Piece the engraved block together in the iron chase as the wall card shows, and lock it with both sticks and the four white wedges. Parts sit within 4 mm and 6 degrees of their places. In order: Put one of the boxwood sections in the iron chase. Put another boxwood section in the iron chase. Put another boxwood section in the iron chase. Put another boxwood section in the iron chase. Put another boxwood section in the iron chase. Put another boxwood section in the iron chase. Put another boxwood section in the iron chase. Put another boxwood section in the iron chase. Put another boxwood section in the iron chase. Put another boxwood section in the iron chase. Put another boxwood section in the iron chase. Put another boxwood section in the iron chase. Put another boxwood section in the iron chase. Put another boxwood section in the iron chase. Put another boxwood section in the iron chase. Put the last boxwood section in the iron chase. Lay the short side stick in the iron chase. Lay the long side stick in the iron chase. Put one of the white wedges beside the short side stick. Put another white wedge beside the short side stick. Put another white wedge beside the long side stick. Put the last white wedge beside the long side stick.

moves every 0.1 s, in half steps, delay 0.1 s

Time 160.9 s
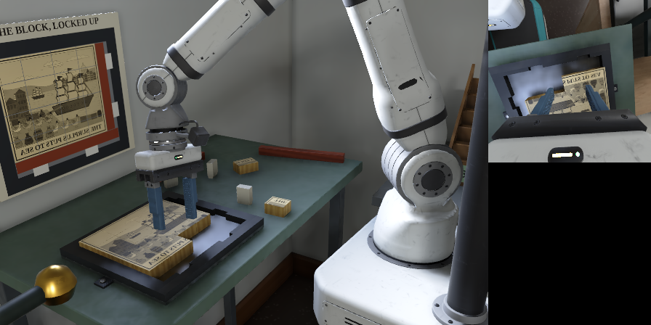C522 R465597435503598479431487429062e538487445

R535484611511564489500
R539494616511568489500
R540500619511570489500
R538500620511570489500
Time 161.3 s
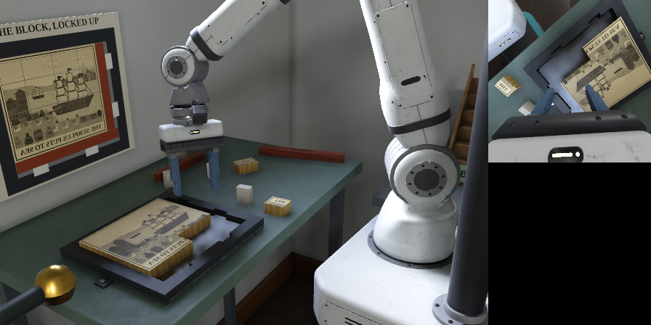C522 R472594458503599484405497469062e546485450

R540500619510570492500
R540502619510570492500
R539502622511572494500
R538500620511572494500
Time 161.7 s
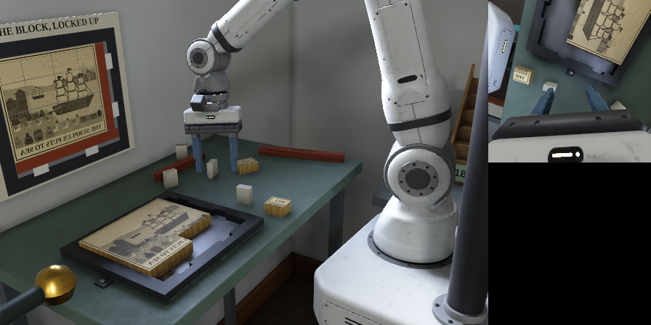C522 R481594484502599489402504520062e550484456

R538500620511570496500
R538504620511570496500
R538510618509570497500
R535516611508564499500
